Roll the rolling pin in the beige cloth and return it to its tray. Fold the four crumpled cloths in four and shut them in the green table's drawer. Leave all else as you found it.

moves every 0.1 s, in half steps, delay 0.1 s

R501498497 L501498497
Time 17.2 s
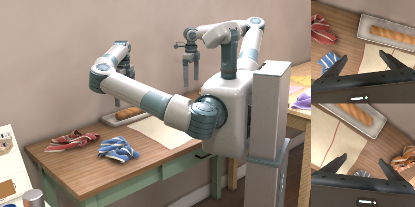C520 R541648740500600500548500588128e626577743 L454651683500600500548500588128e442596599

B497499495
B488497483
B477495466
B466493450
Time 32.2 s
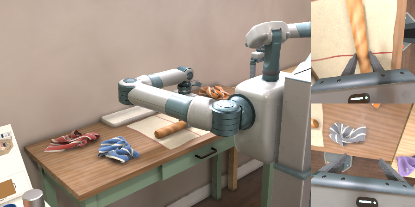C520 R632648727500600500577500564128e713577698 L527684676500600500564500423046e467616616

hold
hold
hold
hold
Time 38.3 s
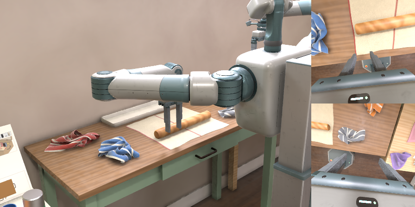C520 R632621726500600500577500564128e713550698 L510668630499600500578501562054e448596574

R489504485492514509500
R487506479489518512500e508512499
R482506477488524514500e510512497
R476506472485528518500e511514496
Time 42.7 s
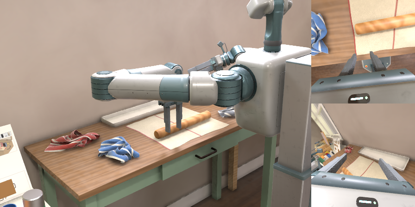C520 R535629710408539496517547587128e679616729 L510668630499600500578501562054e448596574

R527572415466508435500e413458529
R541564421472508435500e415454524
R552556428479508437500e420450520
R562550438486508437500e423450517
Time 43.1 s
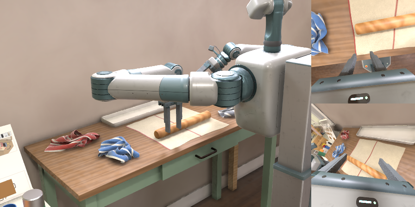C520 R538642696427567489538554575128e666610734 L510668630499600500578501562054e448596574

R569542446491508440500e428450513
R574532455496510442500e432452510
R575524465500510448500e441452507
R575516473503510451500e443454506
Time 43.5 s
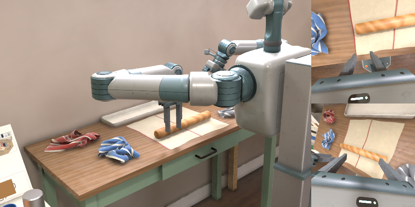C520 R548650687452587487559543569128e655602736 L510668630499600500578501562054e448596574

R572512481506508454500e450456502 Le498500501
R569504486507508458500
R565502491508508461500
R558496496510506467500
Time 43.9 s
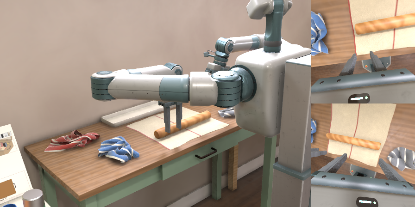C520 R560652684476597491571524566128e647595736 L510668630499600500578501562054e448596574

R552494498510506472500
R544492498509504476500
R538494500508504480500
R528494501506504485500
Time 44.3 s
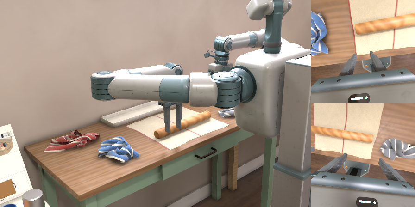C520 R569652683492600497576508564128e642590736 L510668630499600500578501562054e448596574

R521496499504502488500
hold
hold
hold
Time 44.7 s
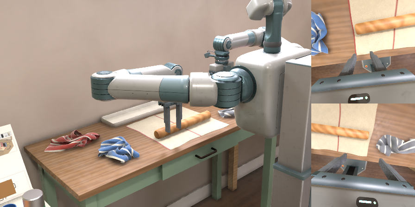C520 R572651684500600500578500563128e639588736 L510668630499600500578501562054e448596574

R502498499
hold
R502496499
R503496497
R503496497
hold
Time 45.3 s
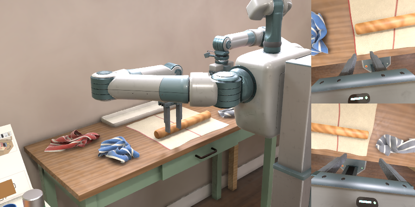C520 R573651684500600500578500563128e639587736 L510668630499600500578501562054e448596574

hold
R503518495500500500489 L501504496500500500497
R503538491500500500468 L502510493
R505568484 L503518489
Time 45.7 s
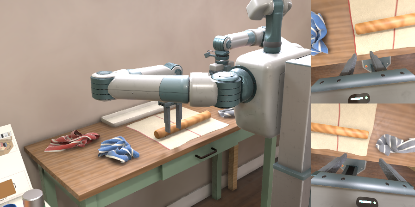C520 R573651684500600500578500563123e639587736 L510668630499600500578501562051e448596574

R506588481500500500478 L503524489500498500500
R508596479 L502530487
R508594480501500502479e496562499 L502532487499498498500
R507586483e495556497 L503534489501500497497
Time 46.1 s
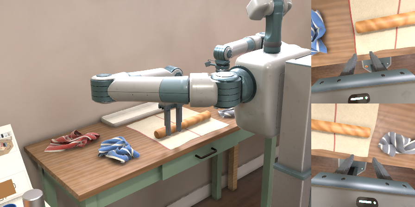C520 R573664681501600500578500563074e638596736 L510672628499600500578501563051e448598573

R506576487501500502496 L501534491
R505568490 L503538495
R501556496 L501536497
R501548497 L502538499
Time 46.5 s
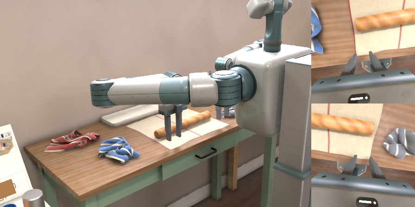C520 R574677679500600500578500563048e637605736 L511678627500600500578499563048e447602571

R502542499 L502538499
R502532499 L502532499
R502522499 L502526499
hold
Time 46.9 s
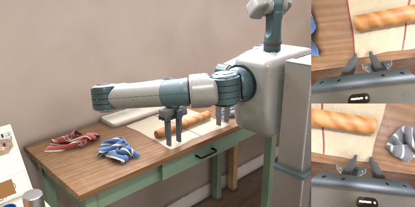C520 R574685679500600500578500563048e637610735 L511684627501600500578500563048e448606571

hold
hold
L501500497
hold
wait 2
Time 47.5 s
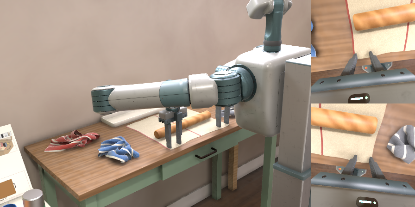C520 R574686679500600500578500563048e637611735 L511686627501600500578499563048e448608570

hold
L502498499
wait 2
R501500497 L502500499
R501502497 L502502499
R501504497 L502504499
R502504499 L502504499
R502504499 L502504499
R502504499 L502504499
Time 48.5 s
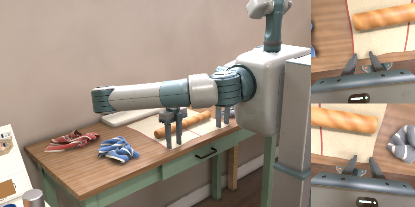C520 R574687679500600500578500563048e637611735 L511687627501600500578499563048e448608571

R499504498500500500490 L502504499500498500492
R499506496500500500490 L504504501
R496504495500500500493 L505504503500500500492
R496504495 L508504504500500500500
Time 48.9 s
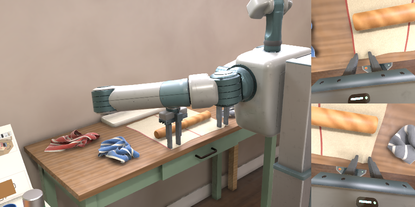C520 R574687679500600500578500563038e637612735 L511687627500600500577500563040e448609571

R494504496500500500492 L508502504500500500492
R494504494 L508502504
R496502493500500500491 L508504504500500500490
R496502493 L508504504
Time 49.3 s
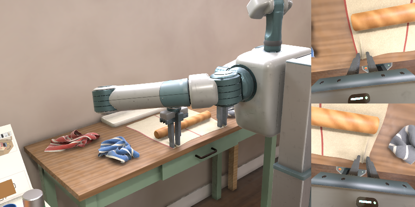C520 R573687678500600500578500563024e636612735 L512687628500600500577500564024e448609573

R496504493500500500494 L508502504500500500495
R496504493 L508502504
R496502493498500501495 L508504504500500500495
R495502491 L508504504500500500495
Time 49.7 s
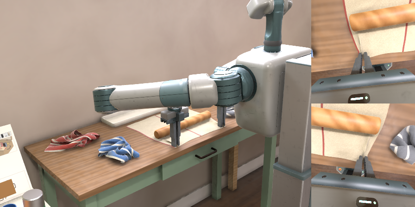C520 R572687678500600500578500563009e634612735 L512687628500600500577500563009e449609574

R496504493 L507504502
hold
R499502496 L504502499
hold
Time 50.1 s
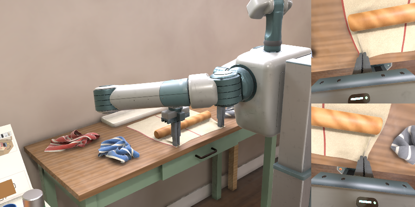C520 R572687677500600500578500563002e633612734 L513687629500600500577501563003e449609576

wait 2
R503498491 L509498495499500496500
R505492484497500499500 L515492493496500495500
R508484474494500496500 L522484489494500494500
R510474472491500492500 L525474486493502492500
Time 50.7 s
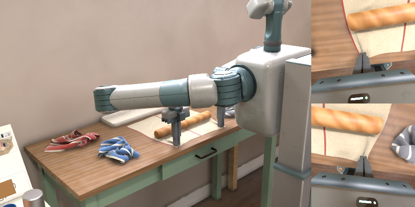C520 R572687676500600500578500563002e633612734 L514687629501600499577500564003e449609576

R508468474489500491500 L523466486491502490500
R508464480489500491500 L517464488491502490500
R504464488489500491500 L511464494489500491500
R502462493487500492500 L506464498488500489500
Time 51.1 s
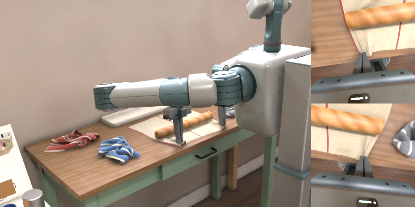C520 R573682672505600494578500563002e631610734 L517682627505600494578499563003e449607577

R499462498486500490500 L503462503486500490500
R497460503486500490500 L499460504486500490500
R494460508486500490500 L496460508486500490500
R491460511486500490500 L491460511488500489500
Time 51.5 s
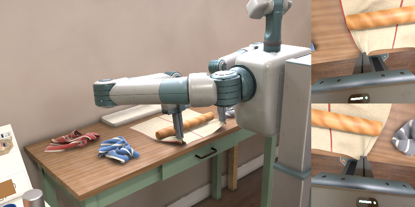C520 R573677672510599487578500563002e631607735 L518677627511599487578499563003e449604578

R490464514489500491500 L489464512489500491500
R491470511491500492500 L489472512491500492500
R494482508 L492482507
L497490503
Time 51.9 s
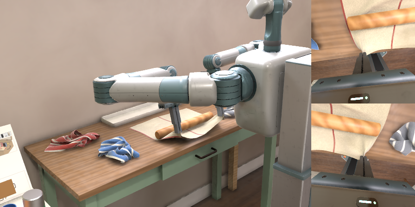C520 R571671674515597481578500563002e631604735 L516671629516597481578499563003e449601578

hold
hold
L502498499
hold
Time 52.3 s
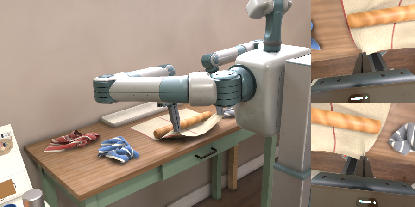C520 R571670675516597480578500563002e631604735 L515670630517596480578499563003e449600578

hold
hold
hold
R501500497
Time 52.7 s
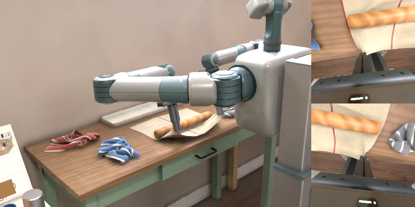C520 R571670675516597480578500563002e631604735 L515670630517596480578499563003e449600579

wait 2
R497492505 L497492503
R493484511497498499500 L492484509497500499500
R485474520497498497500 L485474518
R480468528494498496500 L479470526495500497500
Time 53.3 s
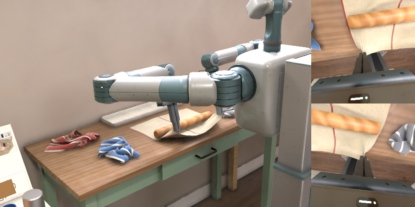C520 R570669675516597480578500563002e630603735 L515669630517596480578499563003e449600579

R475468533494500496500 L472468530492500496500
R474470536494500496500 L471470535492500496500
R472474537494500494500 L469474535492500494500
R470476537492500494500 L471476539492500494500
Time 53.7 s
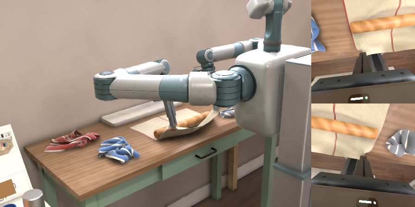C520 R566665680519595477577500563002e629601735 L511664635519595476578500563003e449598581

R469478540492500494500 L469478540492500494500
R467480540492500494500 L469480540492500494500
R468482542492500494500e478498497 L467484540492500494500e511492532
R467486540494500494500e471494495 L467488540492500494500
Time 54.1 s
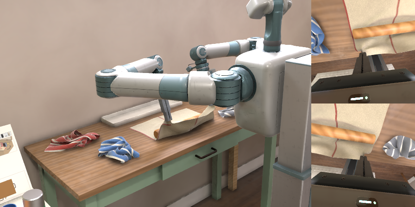C520 R561661687522593472577500563002e626600734 L505661641523593472578500563003e451597585

R469492540494500494500e468496494 L467492540492500494500
R467500540494500494500 L469498542492500494500
R469508540491500492500 L469506542492500494500
R469516540491500492500 L469516540492500494500
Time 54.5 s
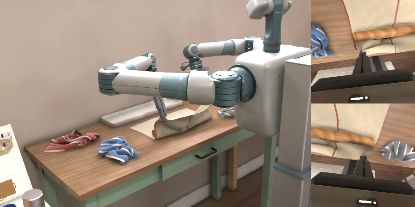C520 R556659694526591468577500563002e621599734 L500659648526591468578500563003e452595590

R469522540491500492500 L469522540492500494500
R470526537492500494500 L470528537492500494500
R473530534492500494500 L473530532492500494500
R478534528492500494500e458510487 L478534528492500494500
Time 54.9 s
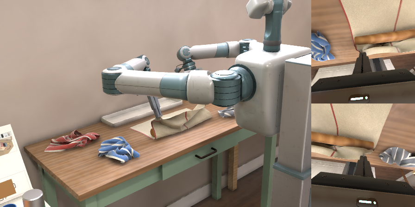C520 R550663700530588463577500563002e615602732 L494663655530588463578500563003e455598597

R481540525492500494500e453504486 L481538525492500494500
R484544522494500494500e455506485 L484544522492500494500
R487548517492500494500 L486548515492500494500
R491552511494500494500 L493552511492500494500
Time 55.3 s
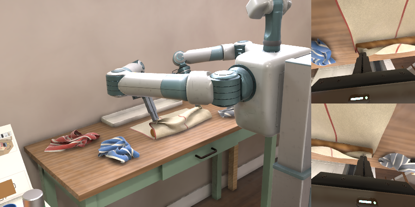C520 R547669705533585459577500563002e609603730 L491669659533585458578500563003e458603603

R497554503494500496500 L497554503494500496500
R503552497 L503554497
R506546494 L506546492
R508536491 L508536491
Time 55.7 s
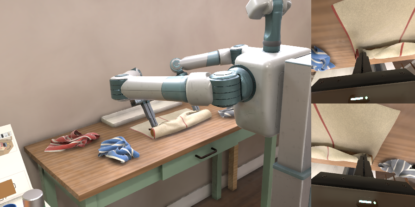C520 R545678706536582455578500563002e605608728 L490678661536582455578500563003e461609607

R506526492 L508528491
hold
hold
hold
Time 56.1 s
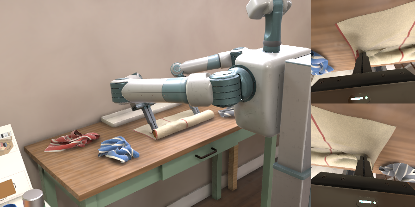C520 R546683706536582455578500563002e606612728 L490683660536582455578500563003e461612606

hold
hold
R501498497500500500508 L501498497500500500508
hold
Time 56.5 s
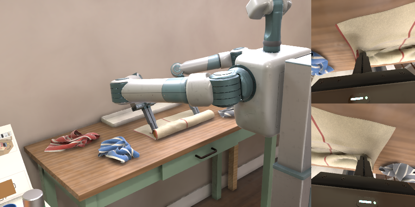C520 R546683705536582456578500563002e606612728 L490683660536582455578500563003e461612606

hold
hold
hold
hold
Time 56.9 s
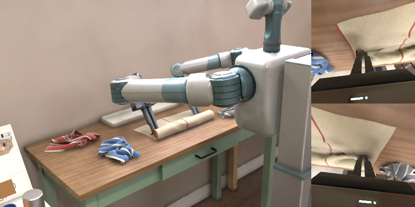C520 R546683705536582455578500563010e606612728 L490683660536582455578500563011e461612606

hold
hold
hold
L502498499
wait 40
R502498499500500500510 L501498497500500500510
R502496499 L499496498
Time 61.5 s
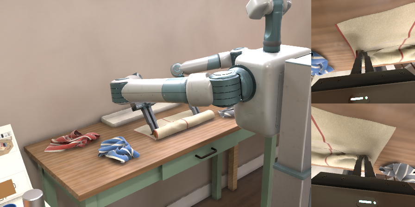C520 R546683705536582455578500563010e606612728 L490683660536582455578500563011e461612606

hold
hold
L502498499
hold
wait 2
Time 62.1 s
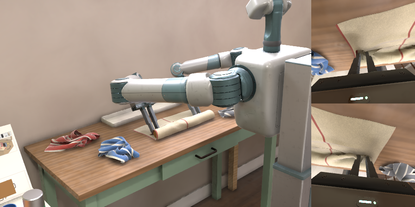C520 R546682705536582455578500563020e606611728 L490682660536582455578500563021e461612606

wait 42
R502498499500500500510 L502496499500500500510
R500496500
R499492503500500500503 L499492503500500500511
R497488503 L497488503
